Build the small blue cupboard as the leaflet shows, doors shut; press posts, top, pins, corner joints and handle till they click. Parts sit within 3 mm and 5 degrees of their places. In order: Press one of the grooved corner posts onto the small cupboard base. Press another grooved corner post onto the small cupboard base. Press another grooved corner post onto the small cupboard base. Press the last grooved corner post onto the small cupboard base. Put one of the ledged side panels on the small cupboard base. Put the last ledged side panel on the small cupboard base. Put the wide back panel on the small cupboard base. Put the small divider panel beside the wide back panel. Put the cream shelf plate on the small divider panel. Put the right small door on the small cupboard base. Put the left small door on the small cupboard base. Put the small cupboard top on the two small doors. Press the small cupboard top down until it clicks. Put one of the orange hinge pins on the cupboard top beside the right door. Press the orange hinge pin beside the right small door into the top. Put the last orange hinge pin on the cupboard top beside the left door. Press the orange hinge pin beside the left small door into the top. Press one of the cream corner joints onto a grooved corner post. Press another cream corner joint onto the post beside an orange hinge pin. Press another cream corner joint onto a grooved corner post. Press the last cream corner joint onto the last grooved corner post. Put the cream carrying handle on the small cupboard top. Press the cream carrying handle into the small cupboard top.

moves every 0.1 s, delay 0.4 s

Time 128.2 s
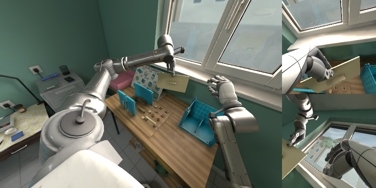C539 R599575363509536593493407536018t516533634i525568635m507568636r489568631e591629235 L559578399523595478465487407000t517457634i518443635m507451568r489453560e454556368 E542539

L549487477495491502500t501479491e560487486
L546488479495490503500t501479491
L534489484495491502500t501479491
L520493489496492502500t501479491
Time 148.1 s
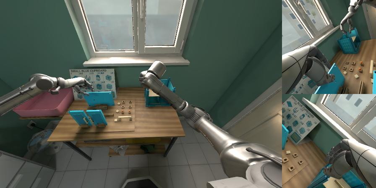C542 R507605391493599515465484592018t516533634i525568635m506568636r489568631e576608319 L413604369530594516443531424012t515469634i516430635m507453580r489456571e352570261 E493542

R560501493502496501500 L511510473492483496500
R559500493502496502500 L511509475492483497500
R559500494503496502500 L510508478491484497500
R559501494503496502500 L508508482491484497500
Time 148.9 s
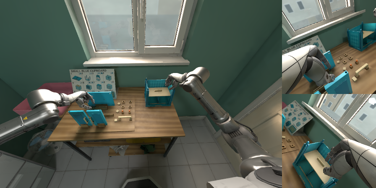C542 R555606387486596522455474585018t516533634i525568635m506568636r489568631e614610295 L421613348533594509488514402012t515469634i516430635m507453580r489456571e349577246 E493542

R558500493504496502500 L500501498498497500500
R558501493504495502500 L500500499
R555501493505494503500
R544500495505494503500
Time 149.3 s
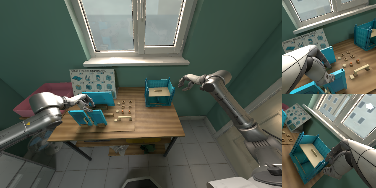C542 R578606385482595526450469581018t516533634i525568635m506568636r489568631e628606281 L422615345534594508505507400012t515469634i516430635m507453580r489456571e351581245 E493542

R530500496504494502500
R516499498503496501500
R507499498502497501500
R502499498
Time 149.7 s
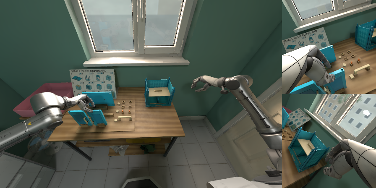C542 R601607383477592531446461575018t516533634i525568635m506568636r489568631e637600270 L422616345534594507506505400012t515469634i516430635m507453580r489456571e351582246 E493542

hold
R500499499
hold
hold
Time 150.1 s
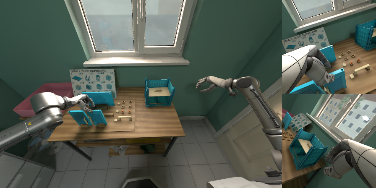C542 R607607383473590533442457570018t516533634i525568635m506568636r489568631e638600267 L422616345534594507506505400012t515469634i516430635m507453580r489456571e351582246 E493542

hold
R498499499
L499500499
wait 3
L499506499
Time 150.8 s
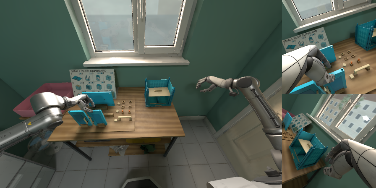C542 R607607383473591533442458570018t516533634i525568635m506568636r489568631e638599268 L422616345534594507506505400012t515469634i516430635m507453580r489456571e351582246 E493542

L499514499
L500518499
L500516499500499500500t500498500i500501500
L500511499t501495500i501504500
hold
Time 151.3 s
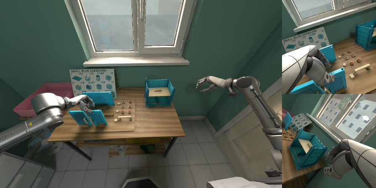C542 R607607383473591533442458570018t516533634i525568635m506568636r489568631e638599268 L421618345534594507506505400012t515469634i516430635m507453580r489456571e351583246 E493542

Lt501495500i500504500
Lt501496500i500504500
L500500499t501496500i500504500
Lt501496500i501505500
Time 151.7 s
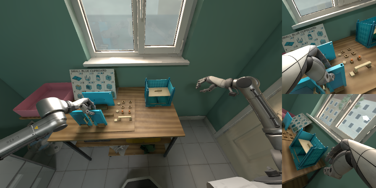C542 R607607383473591533442458570018t516533634i525568635m506568636r489568631e638600268 L421624345534594507507505400007t516466634i517432635m507453580r489456571e353587245 E493542

Lt500496499i500504499
Lt501486495i502514495m500500498r500500497
L500498499t502476489i504524489m500500496
L500492499t503473488i505526488r500500497
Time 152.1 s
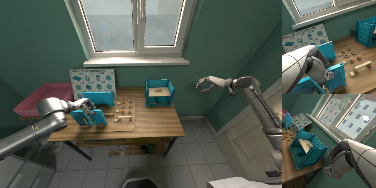C542 R607607383473591533442458570018t516533634i525568635m506568636r489568631e638600268 L422624345534594507507505400001t516462634i517436636m507453580r489456571e353587245 E493542

L500484499t503473488i503527487m500500497r500500497
L500475499t503474489m500500497r500500497
L501471499t503473489m500500497r500500497
L506469502t503473488i505526488m500500497r500499497
L514472505t503473488m500500497r500499497
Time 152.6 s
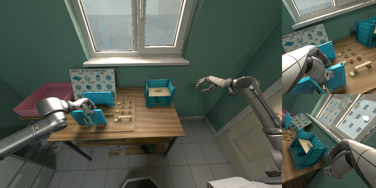C542 R607607383473591532442458570018t516533634i525568635m506568636r489568631e638600268 L422623345534594507507505400000t517460634i521438636m507453576r489456568e353587245 E493542

L531479512t503473488m500500497r500499497
L545487518t503473489m500500497r500499497
L554492521t503473489m500499497
L556493521t503473489r499499499
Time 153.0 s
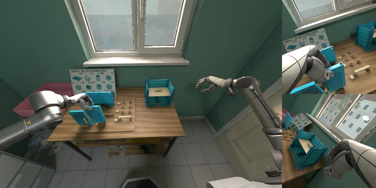C542 R607607383473591533442458570018t516533634i525568635m506568636r489568631e638600268 L423612345534594507507505400000t517460634i517438635m507453573r489456564e351581248 E493542

L556494519t503473488
L554496519t503473488e540510551
L555497519t503473488
L554498519t503473488
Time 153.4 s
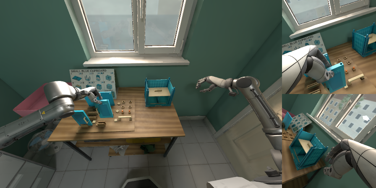C542 R607607383473591532442458570018t516533634i525568635m506568636r489568631e638599268 L439606352534594507507505400000t517460634i517438635m507452569r489454561e359586266 E493542

L555499519t503473489
L555501519t503473489
L554501519t503473489
L554502518t503473488e548499529
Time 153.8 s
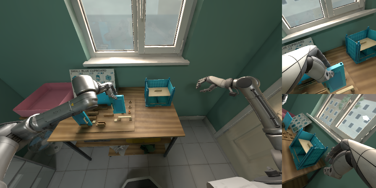C542 R607607383473591532442458570018t516533634i525568635m506568636r489568631e638599267 L461605361533594507507505400000t517460634i517438635m507452568r488454560e375591287 E493542

L554503518t503473488e548497526
L554504519t503473488e550497523
L554506519t503473488e551498519
L553506519501500499500t503473488e551497516
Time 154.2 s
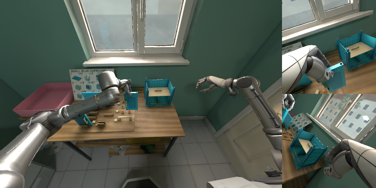C542 R607607382473591532442458570018t516533634i525568635m506568636r489568631e638599267 L484605369533594506507504400000t517460634i517438635m507452568r488454560e395593303 E493542

L553507518t503474488e552496513
L553508518t503474488e553494511
L553509519t503474489e554493508
L552511519t503474489e555492505
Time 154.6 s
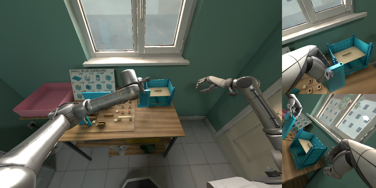C542 R607607382473591532442458570018t516533634i525568635m506568636r489568631e638599267 L507608377533594506507504400000t517460634i517438635m507452568r488454560e415592313 E493542

L548511517t503473489e552491502
L542511514t503473489
L530509511t503473489
L519508507t503473488e523491500
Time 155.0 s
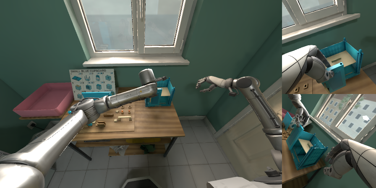C542 R606607382473591532442458570018t516533634i525568635m506568636r489568631e638599267 L529611385533594506506504400000t517460634i517438635m507452568r488454560e437589318 E493542

L510505504t503473488e511489502
L504503502t503473488e506491502
L502501501t503473488e504493502
L501501500t503473488e503493502
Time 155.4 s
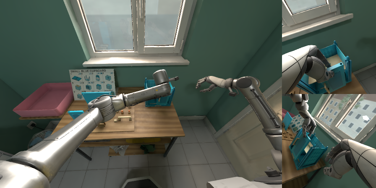C542 R606607382473591532442458570018t516533634i525568635m506568636r489568631e637599267 L547616392533594506506504400000t517460634i517438635m507452568r488454560e455585318 E493542

Lt503474488
Lt503474488
L498499499t503474489
Lt503474489
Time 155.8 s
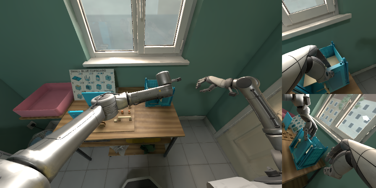C542 R606607382473591533442458570018t516533634i525568635m506568636r489568631e638599267 L551618393534594507506505400000t517460634i517438635m507452568r488454560e458581319 E493542

Lt503474489
Lt503473489
Lt503473489
L498498498t503473489
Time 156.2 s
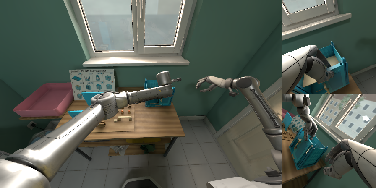C542 R606607382473591533442458570018t516533634i525568635m506568636r489568631e638599267 L551618394534594507507505400000t517460634i517438635m507452568r488454560e458580319 E493542

Lt503473488
Lt503473488
Lt503473488
Lt503473488
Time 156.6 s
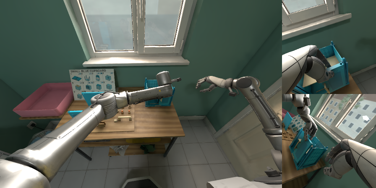C542 R606607382473591533442458570018t516533634i525568635m506568636r489568631e638599267 L551618394534594507507505400000t517460634i517438635m507452568r488454560e458581319 E493542

L499499501500501500500t503474488
L499499505500502499500t503474488
L498500508500502499500t503474489
L498501508500502499500t503474489
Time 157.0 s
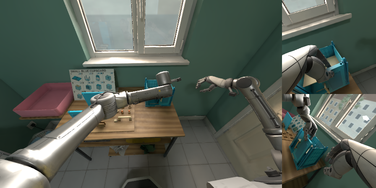C542 R606607382473591533442458570018t516533634i525568635m506568636r489568631e638599267 L551618394534594507507505400000t517460634i517438635m507452568r488454560e457581319 E493542

L498501506501502499500t503474489
L498500504501502499500t503473489
L498499502t503473489
Lt503473489
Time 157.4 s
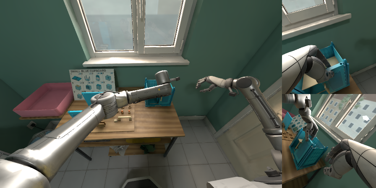C542 R606607382473591533442458570018t516533634i525568635m506568636r489568631e638599267 L551619396535594506504505400000t517460634i517438635m507452568r488454560e458580319 E493542

Lt503473488
Lt503473488
Lt503473488
L499499498t503473488
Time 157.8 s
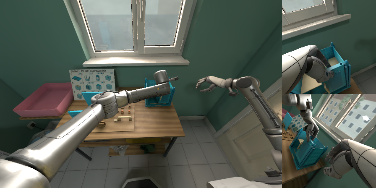C542 R606607382473591533442458570018t516533634i525568635m506568636r489568631e638599267 L551619398536593505502505400000t517460634i517438635m507452568r488454560e458580319 E493542

L499500498t503474488
L499501498t503474488
L499502499t503474489e503495501
L499504499t503474489e503494502
L499505499t503474489e502494502
L499506498t503473489e503499500
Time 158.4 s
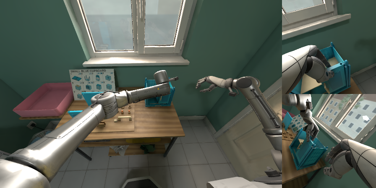C542 R606607382473591533442458570018t516533634i525568635m506568636r489568631e638599267 L551620398536593506502505400000t517460634i517438635m507452568r488454560e458580319 E493542

L498506499t503473489e504501499
L498505498t503473489e504501499
Lt503473488
Lt503473488
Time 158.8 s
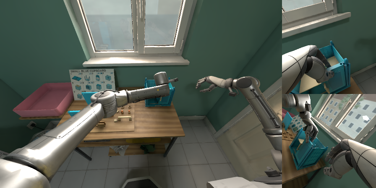C542 R606607382473591532442458570018t516533634i525568635m506568636r489568631e638599267 L551622398536593506502505400000t517460634i517438635m507452568r488454560e458578320 E493542

L499500499t503474488
Lt503474489
Lt501486495i502514495
L499499498t500500501i500501500
Lt500501500i500499500
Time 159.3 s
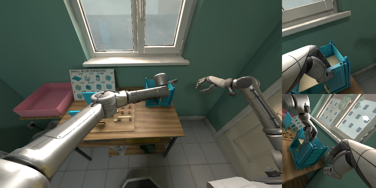C542 R606607382473591533442458570018t516533634i525568635m506568636r489568631e638599267 L551624398536593506502505400000t517460634i517438635m507452568r488454560e458579320 E493542

L499499499
Lt500500499i500500499
Lt500501500i500499500
Lt499505500i499495500m500500501
Lt499508500i499492500m500499504r500502505
Lt499506500i499495500m500501504r501501506
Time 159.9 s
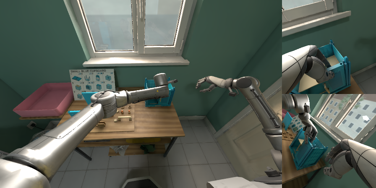C542 R606607382473591533442458570018t516533634i525568635m506568636r489568631e638600267 L551624398536593506502505400002t517462634i517436636m507452568r488454560e458579320 E493542

Li500499500m499502508r501501506
L499494498m499501505r500501506
L499486498m499499504
L492476496500499500500m500500502r500501503
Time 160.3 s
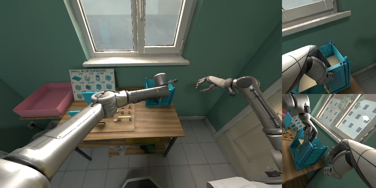C542 R606607382473591533442458570018t516533634i525568635m506568636r489568631e638599267 L551624398536593506502505400009t516467634i517431635m507451570r488455562e458579320 E493542

L480470492500499502500m500500502
L466470487500499503500m500500502
L454476484499500503500m500500502e455491507
L447484482499500503500m500500502e448494503
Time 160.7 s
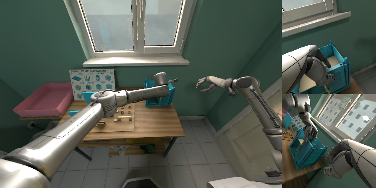C542 R606607382473591533442458570018t516533634i525568635m506568636r489568631e637599267 L551622398536593506502505400012t515470634i517429635m507453576r489456570e457578320 E493542

L445488481499500503500e447497499
L445490480499500503500e450499496
L445493479e448500492
L444494480499500502500
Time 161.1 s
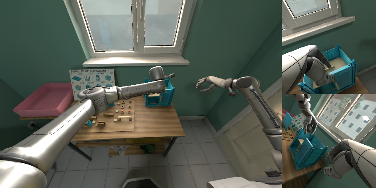C542 R606607382473590533442457570018t516533634i525568635m506568636r489568631e637599267 L539611394533594507503506400012t515470634i517430635m507453579r489457571e443575323 E493542

L443496480498500502500
L443497480498500503500
L444498480e451496481
L444500480499500502500e452495478
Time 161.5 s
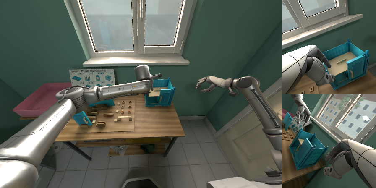C542 R606607382473590533442457570018t516533634i525568635m506568636r489568631e638599267 L517606386530595507504506400012t515470634i517430635m507453580r489457571e421574321 E493542

L444500480499500502500e452496474
L443501479499500502500e452496470
L444502479499500502500e454494468
L443503479499500502500e456492465
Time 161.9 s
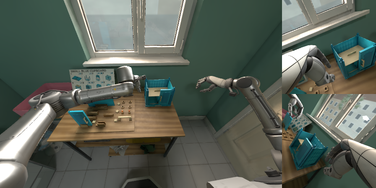C542 R607607382473590533442457570018t516533634i525568635m506568636r489568631e638599267 L494605379528596506504506400012t515470634i517430635m507453580r489457571e400574314 E493542

L444503480499500502500e458490463
L444503480499500502500
L444504480
L444505480499499502500
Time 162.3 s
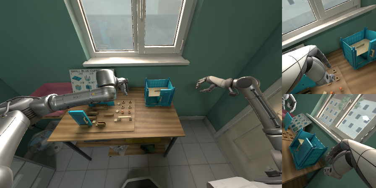C542 R607607382473590533442457570018t516533634i525568635m506568636r489568631e638599267 L472606371525597507504506400012t515470634i517430635m507453580r489457571e381573302 E493542

L445505480
L445505480500500502500
L445505481500500502500e475476454
L445506480
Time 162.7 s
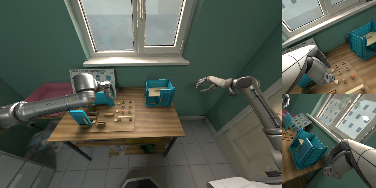C542 R607607382473590533442457570018t516533634i525568635m506568636r489568631e638599267 L450607363523597506504505400012t515470634i517430635m507453580r489457571e364569285 E493542

L445507480499499502500
L445507480500499503500
L447507481500500503500
L453507483500500502500
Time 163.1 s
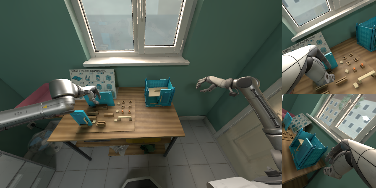C542 R607607383473590533442457570018t516533634i525568635m506568636r489568631e638600267 L427610355520598506504505400012t515470634i517430635m507453580r489457571e352561265 E493542

L463506487500499502500
L476505491500499502500
L487504495499500502500
L494503497499500502500
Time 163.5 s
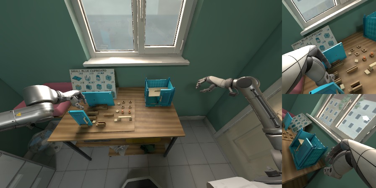C542 R607607383473590533442457570018t516533634i525568635m506568636r489568631e638600268 L405613348517598506505505400012t515470634i517430635m507453580r489457571e346551247 E493542

L497501498
hold
hold
hold
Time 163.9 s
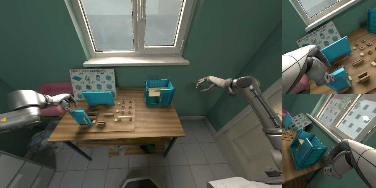C542 R607607383473591533442458570018t516533634i525568635m506568636r489568631e638600268 L394615344515599506505505400012t515470634i517430635m507453580r489457571e345546239 E493542

hold
hold
L501500500
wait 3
L500506499
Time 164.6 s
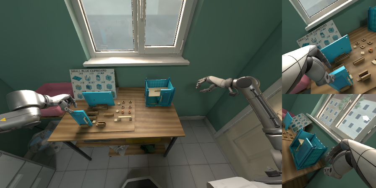C542 R607607383473591533442458570018t516533634i525568635m506568636r489568631e638599268 L393616343514599505505505400012t515470634i517430635m507453580r489457571e345546239 E493542

L500514499
L500519498
L499517498t500498500i499501500
L500511498t501495500i500504500
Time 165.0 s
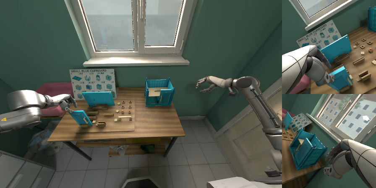C542 R607607383473591533442458570018t516533634i525568635m506568636r489568631e638599268 L393616344513599505505505400012t515470634i517430635m507453580r489457571e345546240 E493542

L500505499i500505500
L500501499t501496500i501505500
Lt501496500i501505500
Lt501496500i501505500
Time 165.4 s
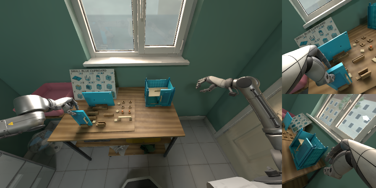C542 R607607383473591533442458570018t516533634i525568635m506568636r489568631e638599268 L393623344514599505505505400011t515468634i516430635m507453580r489457571e345550240 E493542

Lt501496500i500505500
Lt500495498i500505498
Lt501485495i502515494m500500497r500499498
L500498499t503475490i505524489r500500497
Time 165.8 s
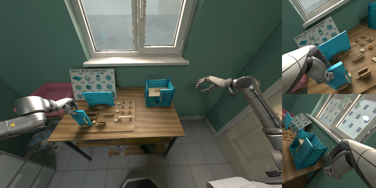C542 R607607383473591533442458570018t516533634i525568635m506568636r489568631e638599268 L393624344514599505505505400002t516463634i517436636m507453580r489457571e345552240 E493542

L500492499t503473489i505526488m500500496r500500497
L500484499t503473488m500500497r500500497
L500477499t503473489i505526488m500500497r500500497
L501472499t503473489m500500497r500500497
L506471501t503473489m500500497r500499497
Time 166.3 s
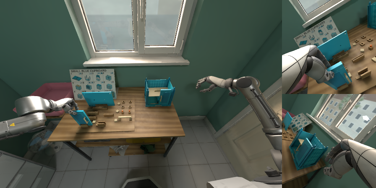C542 R607607383473591533442458570018t516533634i525568635m506568636r489568631e638599268 L393623343514599505505505400000t517461634i517439635m507453577r489456569e345552240 E493542

L514473504t503473488m500500497r500499497e502492510
L530480510t503473488m500500497r500499497e503505524
Re497503503 L544487516t503473488m500500497
L553493519t502474489i505527487m500500497r500499498
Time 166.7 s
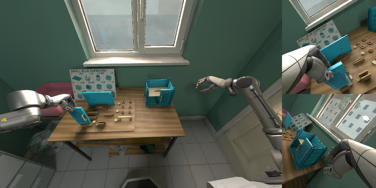C542 R607607383473591533442458570018t516533634i525568635m506568636r489568631e638600268 L393614344513599506506505400000t517461634i518439635m507452574r489456565e345546239 E493542

L554494519t502474489m500499498
L555493519t502474489m500499498r500498499
L554494518t502474489
L555495518t502474489e527520554
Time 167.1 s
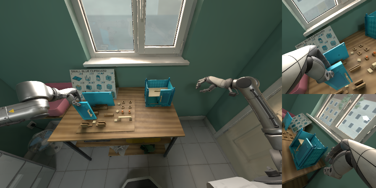C542 R607607383473591533442458570018t516533634i525568635m506568636r489568631e638600268 L407607349514599505505505400000t517460634i518439635m507452570r489455561e346548248 E493542

L555495519t502474489e531518553
L555496518t502474489e535514552
L554498518t502474489
L554498518t502474489
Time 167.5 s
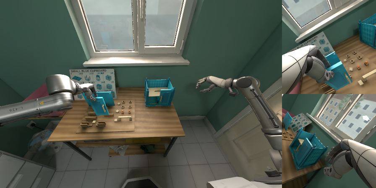C542 R607607383473591533442458570018t516533634i525568635m506568636r489568631e638600268 L429605357514599505505504400000t517460634i517439635m507451568r489453560e353559268 E493542

L554498518t502474489
L553499517t502474489
L553500518t502474489e546506536
L553501518t502474489e548504533
